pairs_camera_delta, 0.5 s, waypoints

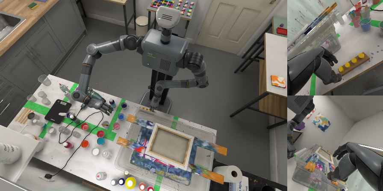R -251 103 1068, 57 59 57, 71 0 -70, 55, tips 17 11 124, 27 82 125, 6 83 125, -16 82 121. L 84 104 1373, 0 46 89, 30 -85 44, 38, tips 17 -20 124, 26 -74 125, 6 -74 125, -13 -40 67. Base. Camera 1365, 1 -46 -89

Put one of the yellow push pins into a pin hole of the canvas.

R: position x=+0 y=+0 z=+0 thumb thumb_x=+0 thumb_y=-1 thumb_z=+0 index index_x=+0 index_y=+0 index_z=+0 middle middle_x=+0 middle_y=+0 middle_z=+0 | L: position x=+2 y=+36 z=+16 rotation rx=-0.1 ry=-0.3 rz=-0.6 grip=+1 thumb thumb_x=+0 thumb_y=+0 thumb_z=+0 index index_x=+0 index_y=+1 index_z=+0 middle middle_x=+0 middle_y=+0 middle_z=+0 ring ring_x=+0 ring_y=+0 ring_z=+0 | base forward=+0 left=+0 turn_left=+0.0
